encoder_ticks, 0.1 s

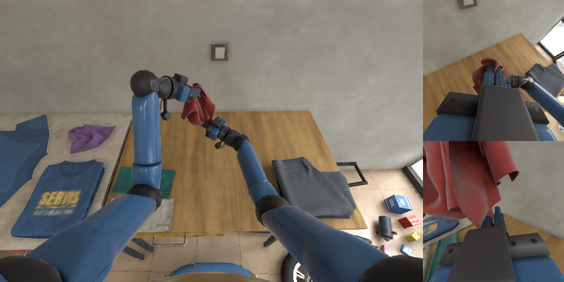R joints -10 29 55 106 -48 -106, 713 59 1047, 55 82 12, 83 -56 0, 8. L joints -5 34 108 28 -93 -20, 676 59 1218, 63 -53 -57, -64 -77 0, 6. Torso joints 730. Base. Head 0 52. Camera 106 0 1650, 62 0 -79, 0 -100 0
1933,2375,2668,3252,1503,846,8,1991,2440,3280,2366,991,1816,6,730,0,0,2048,2047,2636

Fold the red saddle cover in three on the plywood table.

1932,2375,2667,3253,1503,845,4,1991,2440,3280,2366,991,1816,3,730,0,0,2048,2046,2637
